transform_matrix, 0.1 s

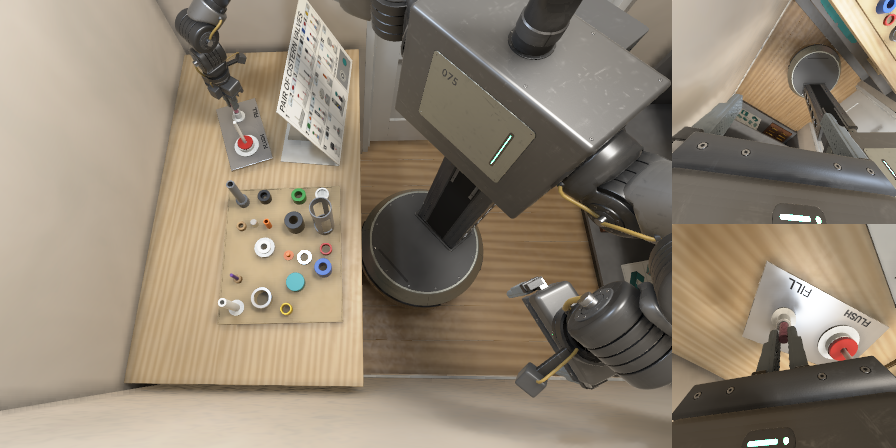R 361 -652 82, 0 0 -100, -30 95 0, 12. L 304 317 471, -11 0 -99, -23 -97 3, 110. Base. Camera 535 172 1045, -17 -29 -94, -78 63 -5
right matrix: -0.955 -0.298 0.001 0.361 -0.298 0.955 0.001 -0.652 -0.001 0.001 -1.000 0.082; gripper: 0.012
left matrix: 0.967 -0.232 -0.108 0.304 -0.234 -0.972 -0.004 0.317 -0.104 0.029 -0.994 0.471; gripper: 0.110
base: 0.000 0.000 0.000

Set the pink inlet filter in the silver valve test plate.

right matrix: -0.954 -0.298 0.001 0.361 -0.298 0.954 0.001 -0.652 -0.001 0.000 -1.000 0.067; gripper: 0.000
left matrix: 0.967 -0.232 -0.107 0.304 -0.234 -0.972 -0.005 0.317 -0.103 0.029 -0.994 0.471
